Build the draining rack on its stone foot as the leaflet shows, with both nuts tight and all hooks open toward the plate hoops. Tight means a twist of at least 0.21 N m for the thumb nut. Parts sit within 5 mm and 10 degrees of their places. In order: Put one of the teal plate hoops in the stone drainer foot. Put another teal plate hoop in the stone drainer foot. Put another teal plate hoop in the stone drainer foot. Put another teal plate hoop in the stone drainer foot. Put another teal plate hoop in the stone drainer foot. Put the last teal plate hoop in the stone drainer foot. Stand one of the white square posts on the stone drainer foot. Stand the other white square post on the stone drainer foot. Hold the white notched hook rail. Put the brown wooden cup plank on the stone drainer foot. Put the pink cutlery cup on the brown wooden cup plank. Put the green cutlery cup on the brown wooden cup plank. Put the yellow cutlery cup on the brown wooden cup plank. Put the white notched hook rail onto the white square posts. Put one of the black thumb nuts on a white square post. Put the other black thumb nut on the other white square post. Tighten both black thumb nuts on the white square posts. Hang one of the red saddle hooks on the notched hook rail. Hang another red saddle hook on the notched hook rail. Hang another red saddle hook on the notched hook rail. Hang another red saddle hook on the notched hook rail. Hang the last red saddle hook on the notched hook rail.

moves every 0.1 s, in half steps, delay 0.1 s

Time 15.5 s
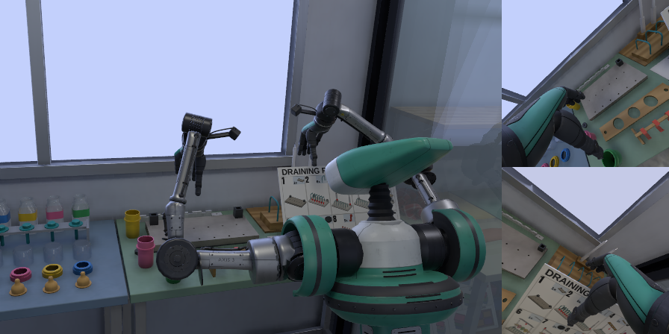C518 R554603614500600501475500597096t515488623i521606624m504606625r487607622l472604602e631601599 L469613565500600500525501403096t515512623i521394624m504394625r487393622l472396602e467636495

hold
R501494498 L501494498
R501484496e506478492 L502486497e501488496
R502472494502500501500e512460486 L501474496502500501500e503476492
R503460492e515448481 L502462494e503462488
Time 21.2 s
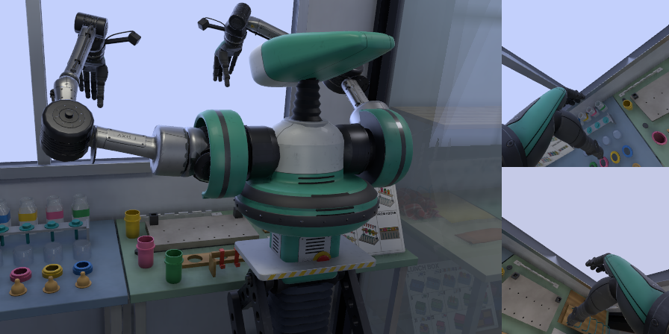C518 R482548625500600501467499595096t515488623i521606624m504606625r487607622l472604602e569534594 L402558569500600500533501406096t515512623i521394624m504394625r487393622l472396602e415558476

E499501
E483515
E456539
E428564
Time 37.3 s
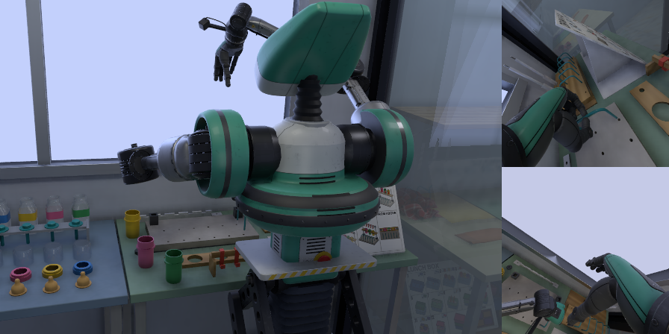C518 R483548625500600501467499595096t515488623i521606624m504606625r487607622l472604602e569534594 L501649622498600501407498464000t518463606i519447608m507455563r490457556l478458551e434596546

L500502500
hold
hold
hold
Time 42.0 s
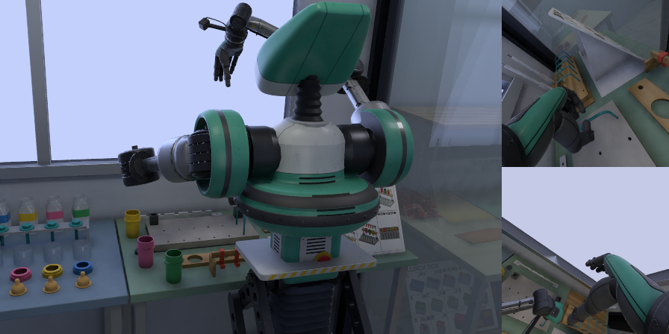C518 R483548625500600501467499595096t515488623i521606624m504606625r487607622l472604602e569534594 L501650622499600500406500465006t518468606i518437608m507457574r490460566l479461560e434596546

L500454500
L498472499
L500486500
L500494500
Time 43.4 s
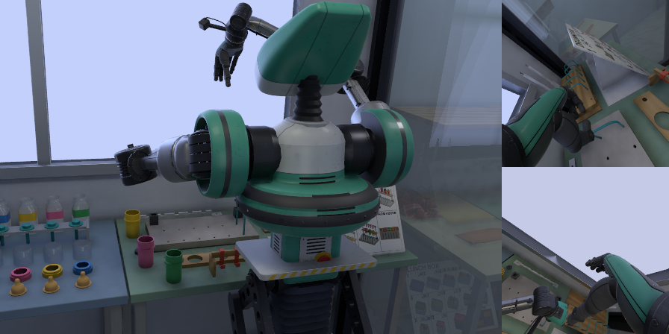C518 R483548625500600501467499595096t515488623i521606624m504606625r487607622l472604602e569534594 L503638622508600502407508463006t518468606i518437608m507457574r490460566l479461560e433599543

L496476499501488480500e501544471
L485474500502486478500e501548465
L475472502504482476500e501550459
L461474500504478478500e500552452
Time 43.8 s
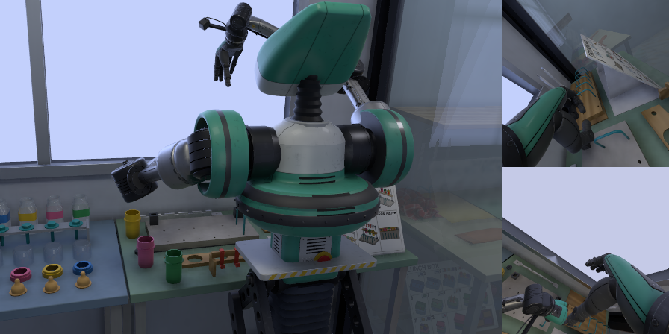C518 R483548625500600501467499595096t515488623i521606624m504606625r487607622l472604602e569534594 L503633622523597506414523455006t518468606i518437608m507457574r490460566l479461560e433609536

L447476498504476478500e502550447
L433482496503474480500e503550441
L417488494503470482500e505548435
L402494488502466484500e507544429
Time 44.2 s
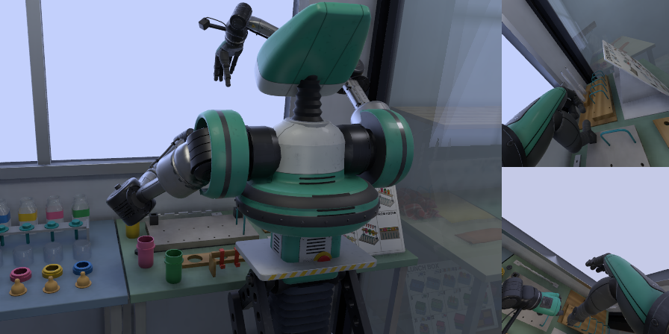C518 R483548625500600501467499595096t515488623i521606624m504606625r487607622l472604602e569534594 L493628621535593513426536444006t518468606i518437608m507457574r490460566l479461560e434617527

L390498479501464488500e506538423
L380506470500462492500e507532421
L374510460499462496500e507526419
L372512451497462497500e507520419
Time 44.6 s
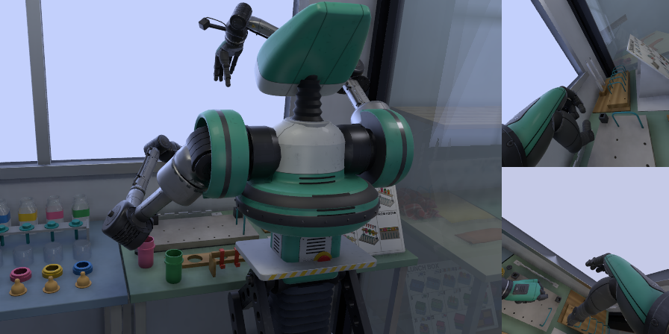C518 R483548625500600501467499595096t515488623i521606624m504606625r487607622l472604602e569534594 L467628616539588526450544426006t518468606i518437608m507457574r490460566l479461560e436627506

L372514443496462501500e507512419
L375514433495464505500e507506421
L380510429494464509500e506500423
L390506425493466511500e505494429
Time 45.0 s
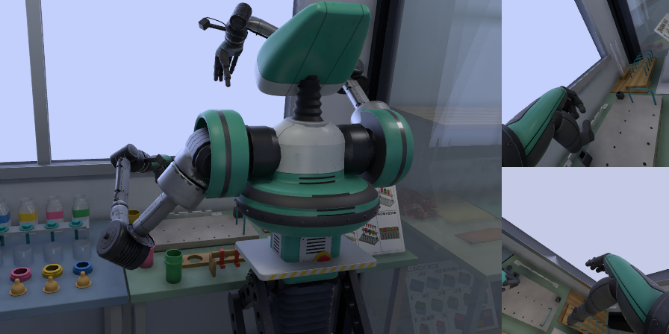C518 R483548625500600501467499595096t515488623i521606624m504606625r487607622l472604602e569534594 L440630603530589534472542414006t518468606i518437608m507457574r490460566l479461560e438628489

L400502425493470512500e506490433
L410498428492474514500e503486441
L421496431492476514500e504484447
L434494437493478512500e504484453
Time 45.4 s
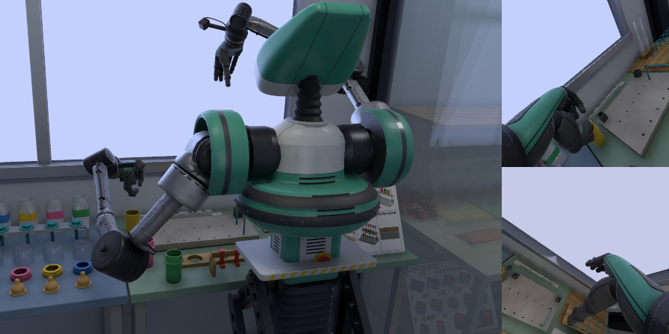C518 R483548625500600501467499595096t515488623i521606624m504606625r487607622l472604602e569534594 L421630589516592535486537408006t518468606i518437608m507457574r490460566l479461560e439627479

L446492446493482511500e502484461
L456490455493486511500e500484469
L466492464495490509500e500488477
L478494475497494505500e500492484
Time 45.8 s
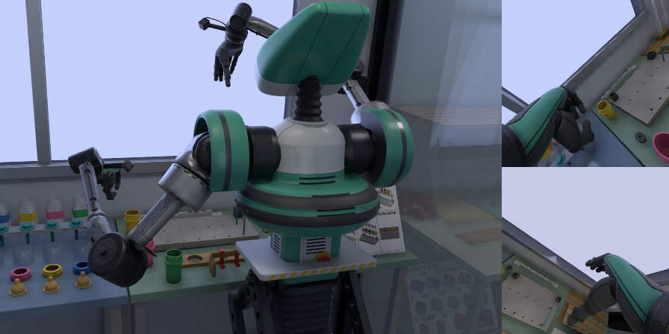C518 R483548625500600501467499595096t515488623i521606624m504606625r487607622l472604602e569534594 L409629577504595532497532405006t518468606i518437608m507457574r490460566l479461560e440624470

L489496487e498494491
L495496497499498502500
L500500500
hold
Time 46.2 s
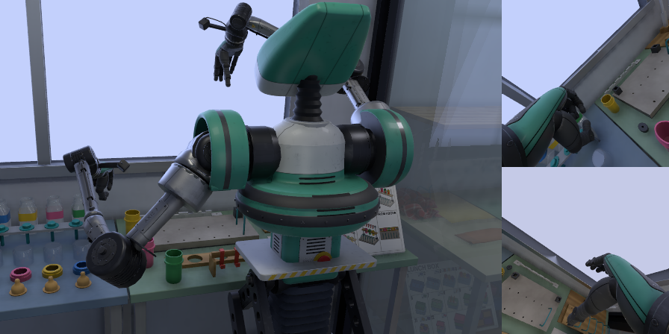C518 R483548625500600501467499595096t515488623i521606624m504606625r487607622l472604602e569534594 L405628573500595531499531405006t518468606i518437608m507457574r490460566l479461560e441622467

hold
hold
R499500498498500501500
R493506494495498505500
R485512488491498512500e505504505
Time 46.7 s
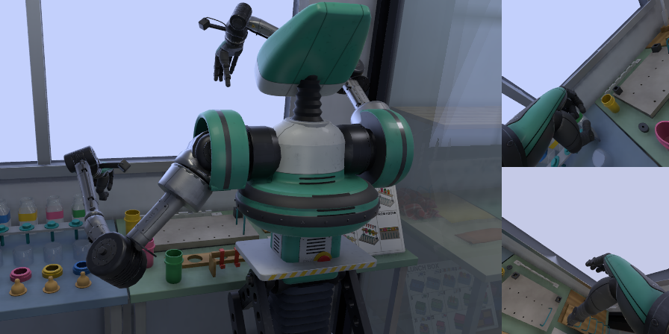C518 R483548625499600500467500594096t515488623i521606624m504606625r487607622l472604602e569535594 L406628573500595531499531405006t518468606i518437608m507457574r490460566l479461560e441623467

R478516482483496518500e511506507
R472518474477496523500e512510509
R464522463470496527500e513516512
R459520454462498533500e517516513
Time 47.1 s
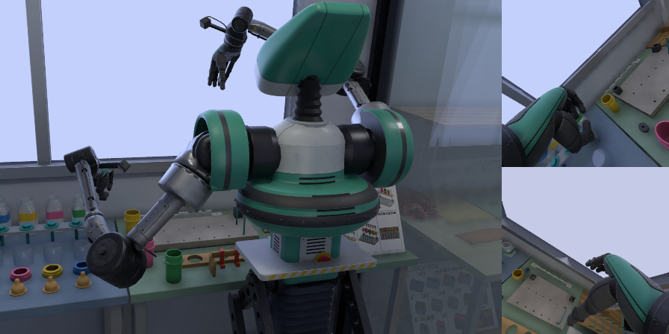C518 R478552620488599488464507593096t515488623i521606624m504606625r487607622l472604602e571536595 L406628573500595531499531405006t518468606i518437608m507457574r490460566l479461560e441623467

R457518445452500539500e520524518
R457510437443502543500e524526519
R460498431432506544500e528526518
R463482430422510543500e528532518
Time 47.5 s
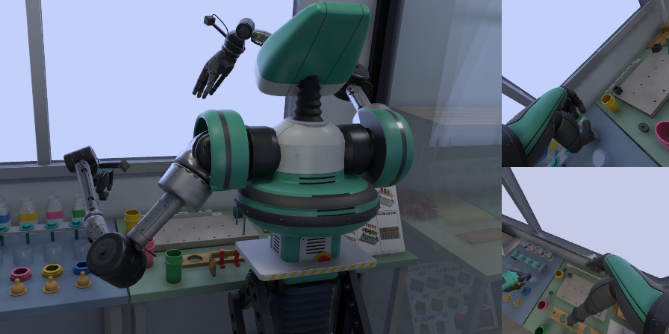C518 R468555608464583457459528587096t515488623i521606624m504606625r487607622l472604602e575540599 L406628573500595531499531405006t518468606i518437608m507457574r490460566l479461560e441622467

R468468433411514545500e530532518
R476454444402518542500e532538519
R484440458392524539500e537540518
R494432482383526535500e537542516
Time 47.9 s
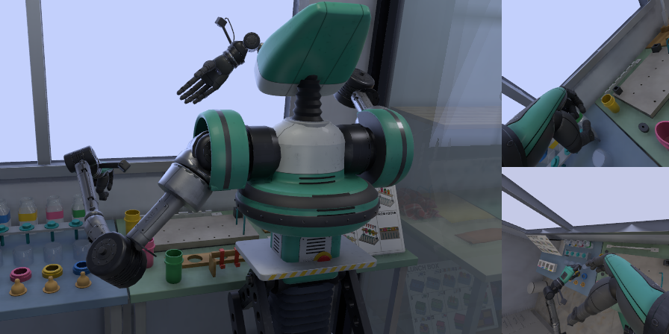C518 R460545591438520424452567557096t515488623i521606624m504606625r487607622l472604602e583549603 L406628573500595531499531405006t518468606i518437608m507457574r490460566l479461560e441622467

R504430509374528528500e540542513
R512440540368530522500e542544511
R519454567363530517500e543548509
R528478590358530514500e542548507
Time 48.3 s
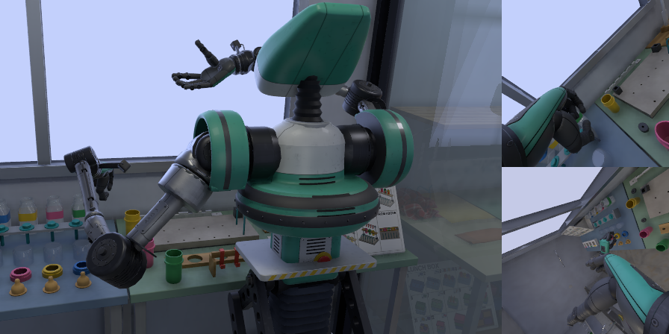C518 R459530594427454449445584503096t515488623i521606624m504606625r487607622l472604602e589555605 L406628573500595531499531405006t518468606i518437608m507457574r490460566l479461560e441623467

R534510606355532509500e545546504
R540536614356532505500
R547564612361530502500
R551586603366530499500
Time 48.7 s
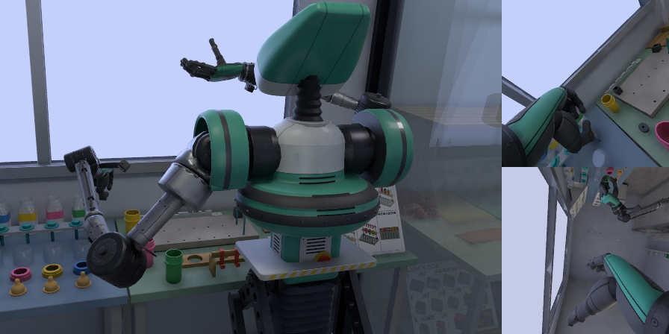C518 R466529618427438531435548442096t515488623i521606624m504606625r487607622l472604602e598564606 L406628573500595531499531405006t518468606i518437608m507457574r490460566l479461560e441622467

R556598585372530499500e541526492
R560606564378530498500e538524491
R561608543385528496500e538518489
R562602525394526494500e536514489
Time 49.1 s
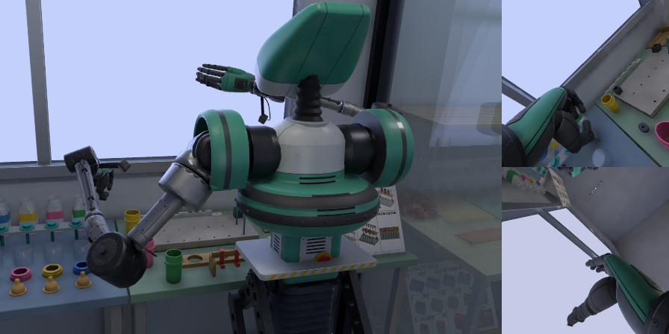C518 R477552639440498580421488440096t515488623i521606624m504606625r487607622l472604602e607570605 L406628573500595531499531405006t518468606i518437608m507457574r490460566l479461560e441622467

R561596506400526494500
R558590491408524494500
R556576478417522492500
R552566468423520492500
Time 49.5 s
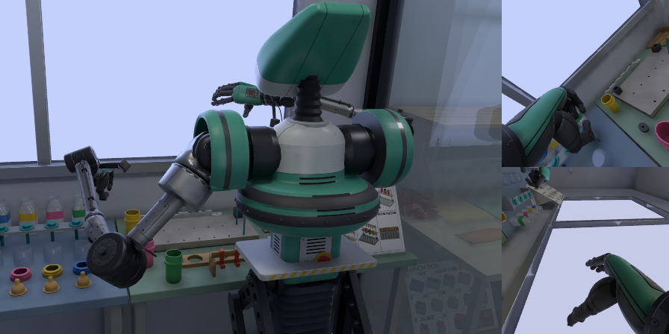C518 R491575641455558568412460476096t515488623i521606624m504606625r487607622l472604602e615573603 L406628573500595531499531405006t518468606i518437608m507457574r490460566l479461560e441623467

R547556463430516492500
R541548461439514490500
R535538462449512490500
R530528465456510492500
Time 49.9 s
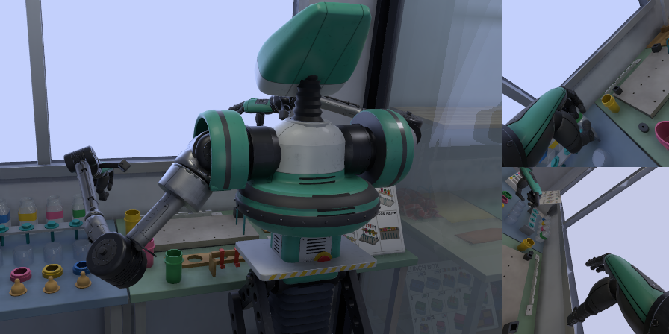C518 R503591632469590530408464512096t515488623i521606624m504606625r487607622l472604602e621574600 L406628573500595531499531405006t518468606i518437608m507457574r490460566l479461560e441623467

R527520470465508493500
R521516475472506495500
R513510481481504495500
R507504489490502497500
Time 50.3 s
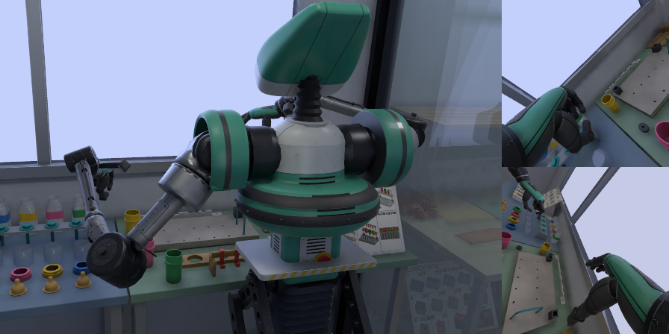C518 R508595625474596509407472525096t515488623i521606624m504606625r487607622l472604602e624574598 L406628573500595531499531405006t518468606i518437608m507457574r490460566l479461560e441623467

hold
R500500500
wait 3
Ri499500500m500491500r500498500
Ri497500500m500470494r500475500l501490505
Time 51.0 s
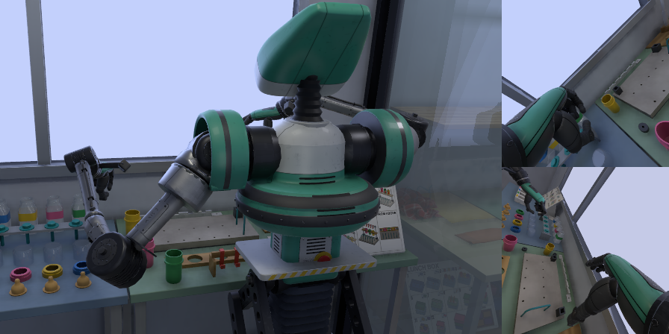C518 R509596624475597507407474526096t515488623i521606624m504606625r487607622l472604602e624574598 L406628573500595531499531405006t518468606i518437608m507457574r490460566l479461560e441623467

Ri495500500m501448474r501445484l504460505
Ri495500500m502451454r502442459l507438483
Rm502472458r502464447l506450456
Rr501489464l503478457
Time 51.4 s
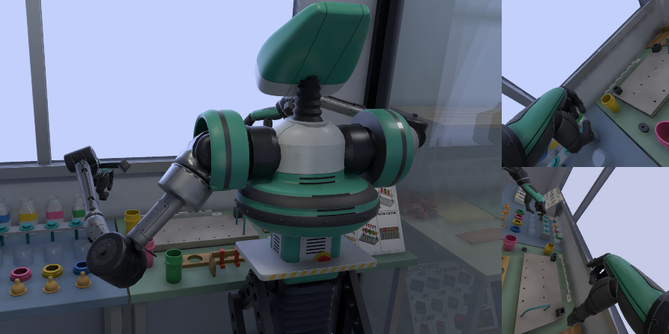C518 R509596624475597507407474526076t515488623i516605624m505552598r488551603l476560605e624574598 L406628573500595531499531405006t518468606i518437608m507457574r490460566l479461560e441623467

Rl500499478
Rr500501497l500500494
Rr501500498l501500498
Rl501500498
Rl501500498
